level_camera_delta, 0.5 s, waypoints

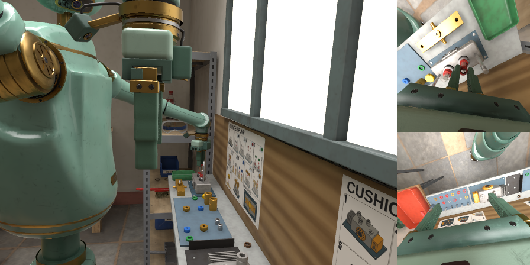R -55 65 309, 0 100 0, -10 0 99, 110. L 21 361 1287, -1 100 0, 59 0 81, 17. Base. Camera 480, 0 16 99, 100 -3 0

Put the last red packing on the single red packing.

R500500500 L500505501500500500498 B500500500
